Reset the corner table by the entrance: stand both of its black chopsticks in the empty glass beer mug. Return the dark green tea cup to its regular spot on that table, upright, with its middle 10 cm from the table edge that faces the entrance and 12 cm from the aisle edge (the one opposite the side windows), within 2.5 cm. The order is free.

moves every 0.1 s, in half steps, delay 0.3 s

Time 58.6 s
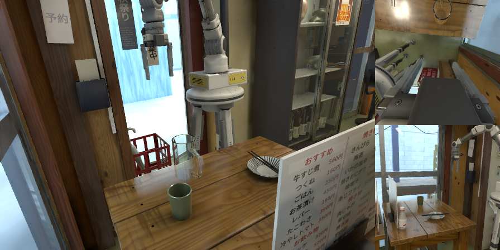C521 R474530454500600500412500453080e517432519

hold
R500504500
R500512500e500512500
R500524500e500524500
R500534500e500536500
R500542500e500542500
R500554500e500548498
R500556500e498548498
R500552500e498546498
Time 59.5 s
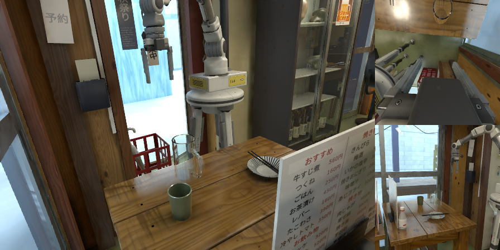C521 R474534454500600500412500453080e517436519

R500546500e500544500
R500542500e502544502
R500542500e502544502
R500544500e500544500
R500544500e500544500
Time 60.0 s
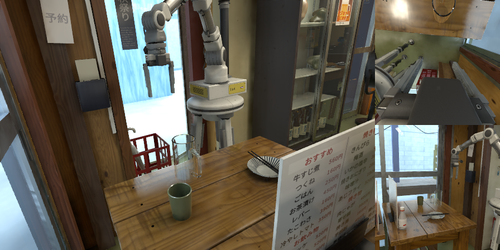C521 R474547454500600500412500453080e517448519

R500544500e500546500
R500544500e500546500
R500546500e500546500
R500544500e500544500
R500546500e500544500
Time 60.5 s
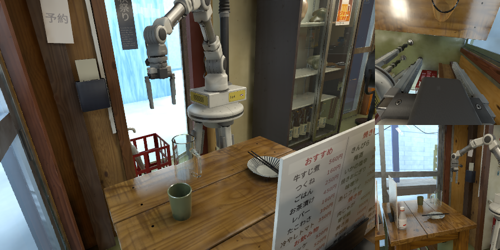C521 R474558454500600500412500453080e517459519

R500542500e500544500
R500546500e500546500
R500544500e500546500
R500546500e500546500
R500538500e502544502
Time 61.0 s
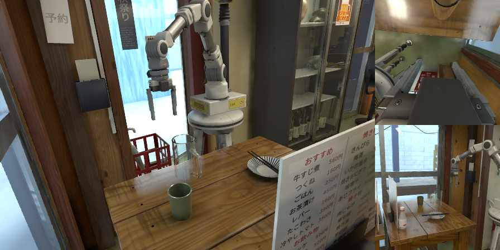C521 R474569454500600500412500453080e517470519

R500528500e502538504
R500514500e502522504
hold
hold
hold
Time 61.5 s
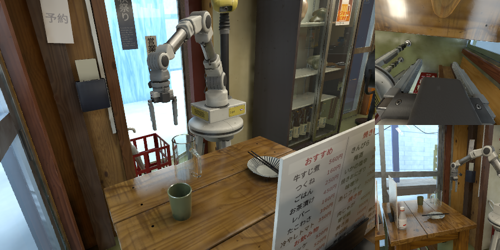C521 R474579454500600500412500453080e517481519

hold
hold
R504492480496498498500
R507480458490498497500
R510466431482496495500
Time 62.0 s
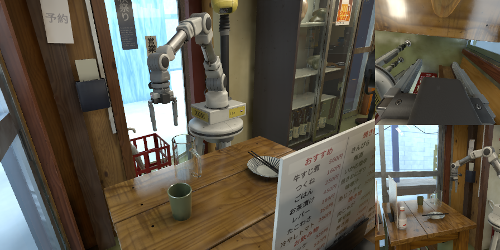C521 R474579454500600500412500453080e517482519

R513458413475496492500
R515456395471496488500
R518458385469496485500
R518466379467496483500
R518472379467498483500
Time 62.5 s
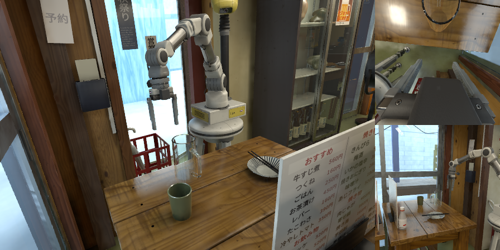C521 R476574442504599489413498451080e516484518

R518486379467498483500
R520502377467498481500
R518522381468498479500
R518538383468500479500
R517548389470500479500
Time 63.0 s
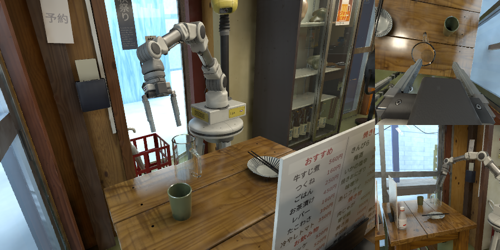C521 R480566412517592464414496450080e509493509

R516554399472500480500
R513566417473500482500
R513572437477502484500
R509566463485502489500
R505552482
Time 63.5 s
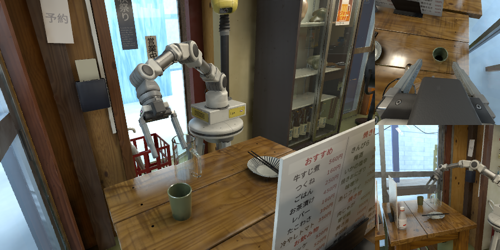C521 R484574385532576443414499449080e499513497

R502530494
R502510498498500500500
hold
hold
hold
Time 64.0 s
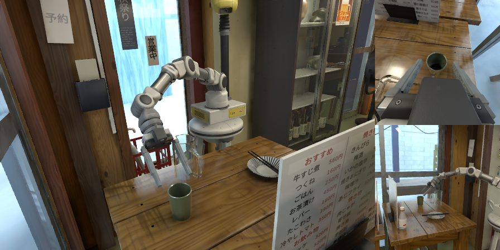C521 R486588375538566435413500450080e495526493

R504514496
R507530491
R511546483
R512550481
R512554479
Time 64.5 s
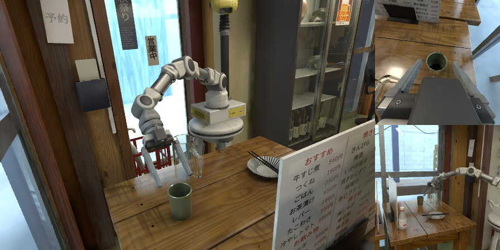C521 R486589375538565434413500450080e495526493

R512552481
R511544483
R507530489
R502516494
R500506498
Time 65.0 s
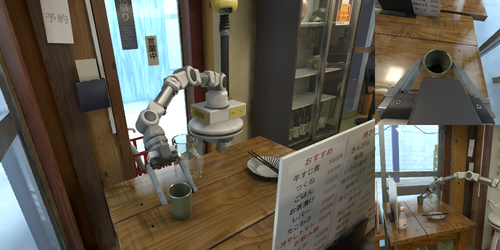C521 R489601371538566435414500450080e496537489

hold
hold
R500500500500500500468
hold
hold
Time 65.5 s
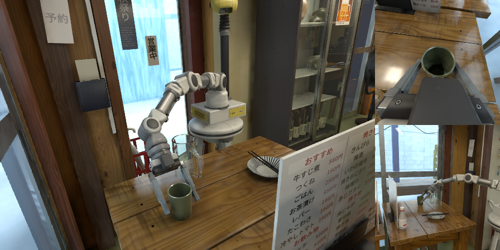C521 R490605369538566435413500450080e497542487

hold
hold
hold
hold
hold
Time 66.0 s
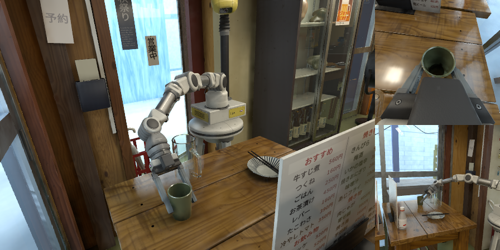C521 R490605369538566435413500450061e497542487

R500484500
R500468500
R500448498
R500442500
R500446500
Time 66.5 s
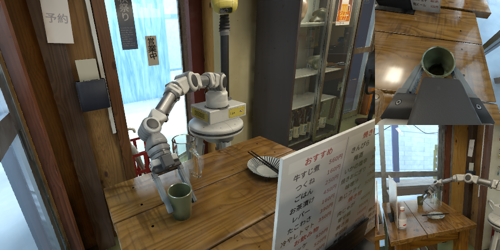C521 R490605369538566435413500450061e497541487

R500458500
R500478500
hold
hold
hold
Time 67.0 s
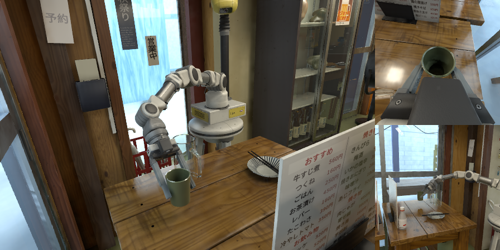C521 R490593369538566435413500450061e498535488

R511488507500498500500
R525472516500494500500
R540452527500490500500
R547442536502488500500
R558432545502486500500
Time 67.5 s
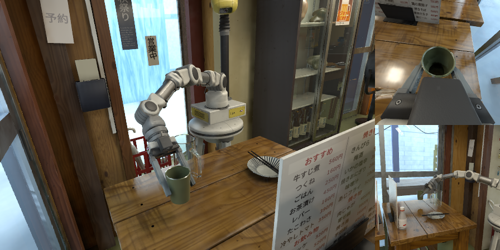C521 R491591369538566435414500450061e498534489

R566426552502484500500
R572426556500482500500
R571428558500480500500
R575430560500478500500
R575434562502478500500
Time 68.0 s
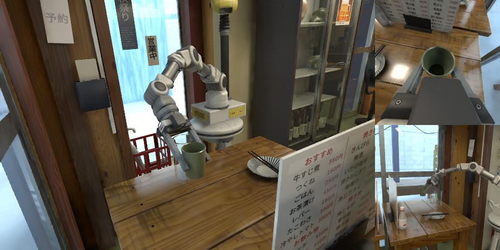C521 R504576379544566439419500441061e501514496

R579438567502478500500
R576444571502478500500
R580452575500476500500
R580462577500476500500
R581476583500476498500e528454545
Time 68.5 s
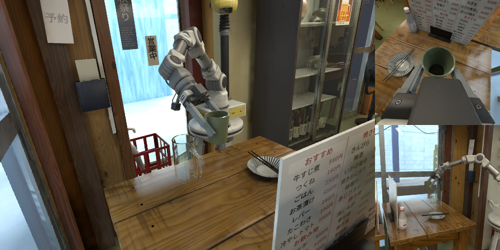C521 R522560394554567448431500428061e506496508

R577490587502476498500
R575510589500474500500
R571526588500474500500
R563546586500476500500
R553560583502478500500
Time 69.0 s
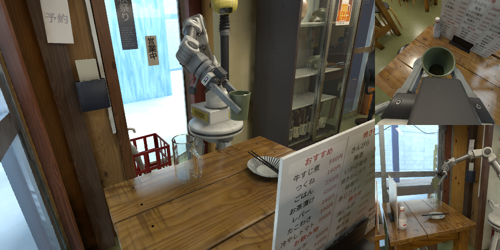C521 R542552413563566460446500416061e513483520

R548572580500478500500
R546574578500478498500
R544576578500478498500
R542576576500478500500
R540578572500478500500
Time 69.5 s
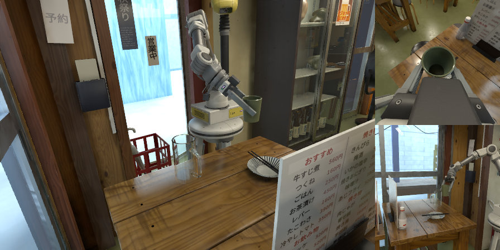C521 R558563434570566473465500406061e515479526

R535576563500480500500
R528574550502484500500
R519570536502490500500
R512566523500494500500
R507560513
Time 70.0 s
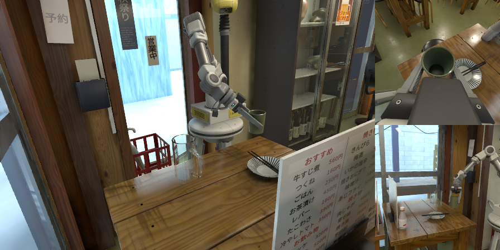C521 R568583452574566486482500402061e511482522

R503552506
R502546502
R500536500
R500528500
R498516500
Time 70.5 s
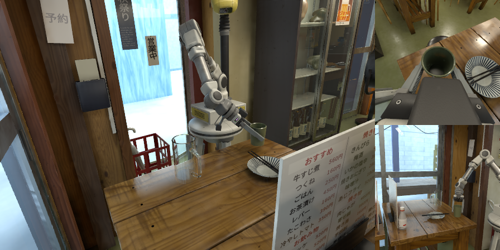C521 R572599458575566490488500401061e505491514

hold
hold
hold
R500500500500500500519
hold
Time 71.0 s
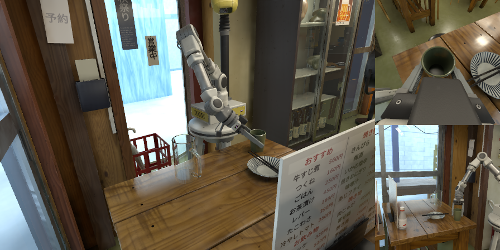C521 R571605458575566490487500401061e502495511

hold
hold
hold
hold
hold
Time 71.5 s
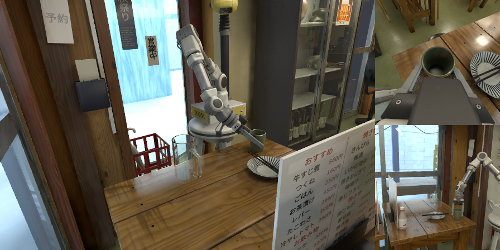C521 R571605458575566490487500401062e502495511

hold
R500478500
R500456500
R500432494502502500500
R501424486504504502493
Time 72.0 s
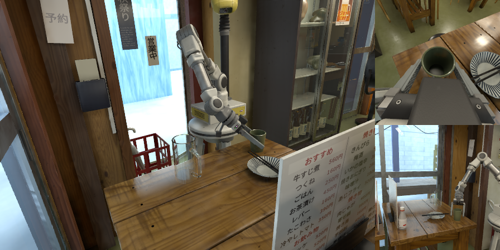C521 R571605458575566490487500401080e502495511

R502428470509512509500
R502442456517520515487
R501462442520528520500
R501478434520530522481
R500492430520532522500
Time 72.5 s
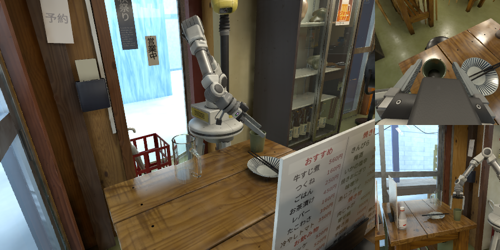C521 R572590455573568490484502401080e511485519

R500500430518532520493
R500506430516532519500
R500508432516532519494
R502508432514534519500
R499508434514534519494
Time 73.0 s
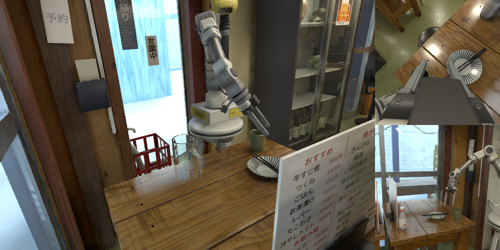C521 R571585439557581486458514410054e525482516

R499506434512534519500
R499506434512536519500
R499506434510536521500
R500506432508536521500
R500506430506536519500
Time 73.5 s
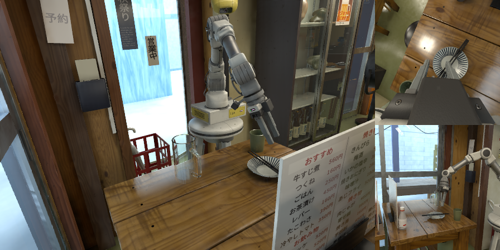C521 R571586422538591485433516428042e537488507

R500510428506536519497
R499524436504536518497
R500538448503532516500
R501542466501524512500
R501540482501512508500
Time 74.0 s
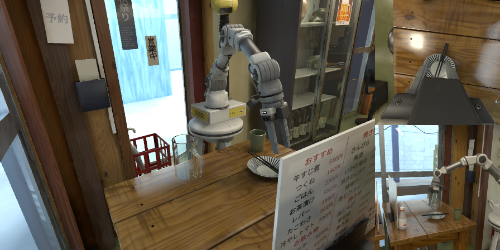C521 R571588405518597484412508453039e551499496

R500524494
R500512498500502500500
hold
hold
hold
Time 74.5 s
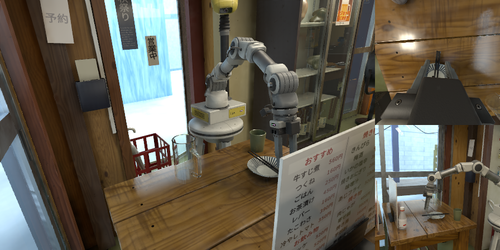C521 R571597398505599484405500468039e558511489

R500514498
R500530494
R501546492
R501548492
R500544494
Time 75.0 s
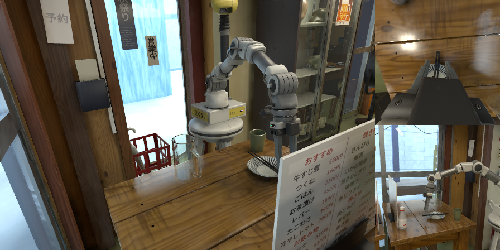C521 R571598397506598484405500469039e558511489

R502534494
R502518496
hold
R500500500
hold
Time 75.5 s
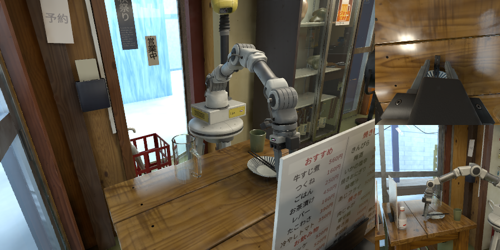C521 R571608396506599484405500469039e558518486

hold
R500500500500500500471
hold
hold
hold
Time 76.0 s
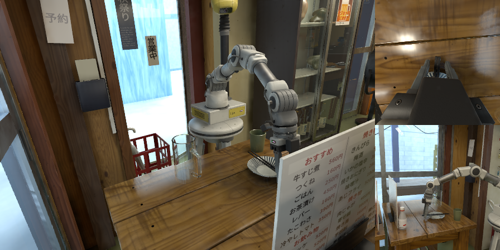C521 R572609395506599484405500469039e558518486

hold
hold
hold
hold
R494482500498502500487
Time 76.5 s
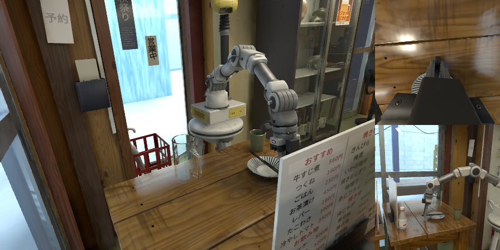C521 R572609395506599484405500469012e558518486

R488460499494504500500
R474434500488506499500
R462422499482508499500
R448410500478510500500
R444404499476512500500
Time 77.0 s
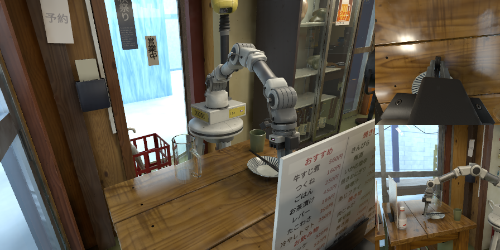C521 R571606395505598482405500470012e558515487

R438402499474514500500
R436404501474516498500
R434408501472516500500
R432406500470516500500
R430408500470516500500
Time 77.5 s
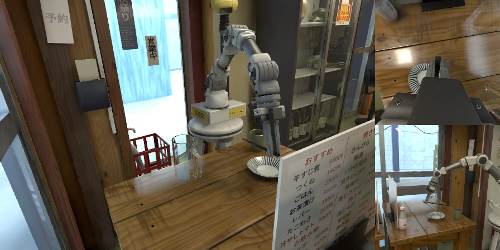C521 R558584395504593463402496479012e553496499

R426408500470516500500
R424412500468516499500
R422414500466518499500
R418418501466518501500
R418422501466518501500
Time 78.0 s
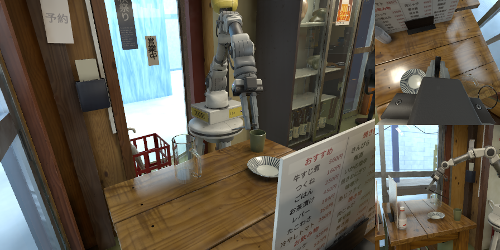C521 R541561395498581441400493495012e548482514

R417428503466516501500
R415434503464516501500
R415440505464514501500
R415446503464514501500
R413450505464514503500
